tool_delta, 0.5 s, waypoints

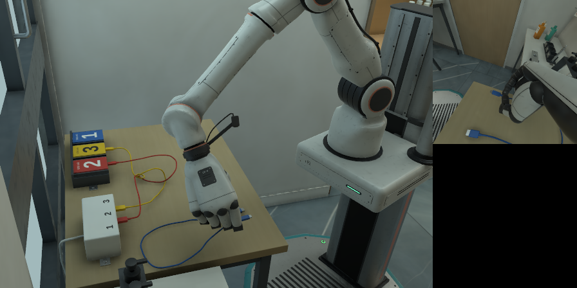R 73 710 795, 31 94 17, 24 9 -97, 0, tips 23 57 154, 27 75 157, 9 63 89, -14 59 80, -31 59 72. Base. Camera 773, 2 52 85, 100 -4 0

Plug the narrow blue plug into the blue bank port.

R436502387495503556500t504520490i503482488m500500500r499501499l501500500 B500500500
